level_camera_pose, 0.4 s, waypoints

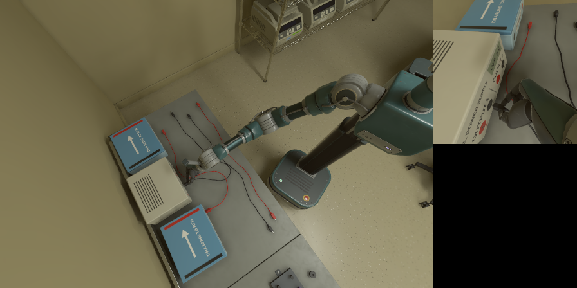R -187 1033 224, -28 69 -67, -48 50 72, 1, tips 14 35 124, 16 59 125, 7 45 64, -10 43 57, -22 42 52. Base. Camera 1077, -4 92 38, 100 5 0
R453758306472569433452550572001t500500500i500500500m500500500r500500500l500500500 B500500500

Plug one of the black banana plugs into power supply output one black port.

R452758304469572438450543575000t504524490i505477489m500500499r500501499
